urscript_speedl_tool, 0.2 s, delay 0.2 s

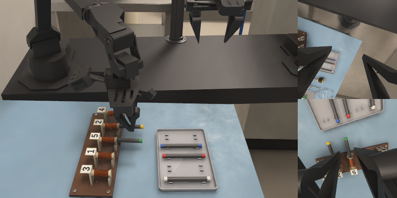R -43 440 514, 5 100 -2, -2 -2 -100, 30. L 158 316 692, -1 100 1, 100 1 6, 66. Camera 529, 0 59 81, 100 0 0

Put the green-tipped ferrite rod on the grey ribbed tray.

speedl(in_tool([-0.008, 0.005, 0.037, -0.01, -0.01, 0.02]), a=5) # right
rq_move(140) # right
speedl(in_tool([0.000, 0.000, 0.000, 0.00, 0.00, 0.00]), a=5) # left
rq_move(0) # left
